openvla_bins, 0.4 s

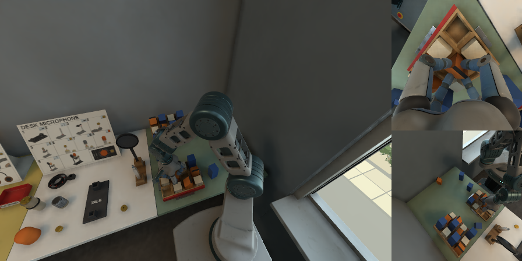R -115 234 763, 10 66 75, -33 -69 65, 35, tips 0 -28 157, 25 0 156, 0 27 157, -23 0 155. Base. Camera 779, 0 -70 -72

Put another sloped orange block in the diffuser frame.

128 128 128 128 128 128 67 128 121 129 134 128 129 127 137 130 125 127 128 128 128 128
